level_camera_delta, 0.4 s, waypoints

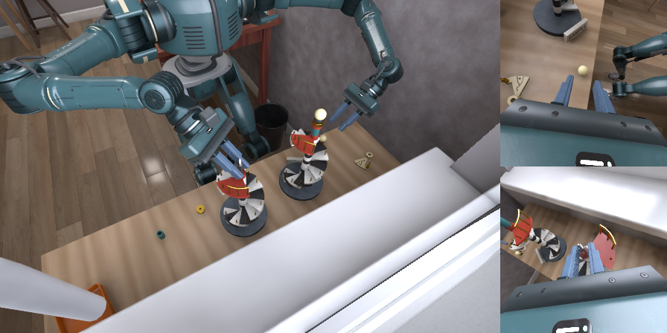R -26 441 298, 64 70 -31, -45 1 -89, 18. L 285 609 593, -62 71 -34, -48 0 88, 37. Base. Camera 677, -1 82 57, 100 1 0

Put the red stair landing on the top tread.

R500506500500500500482 L500500500500500500500 B500500500
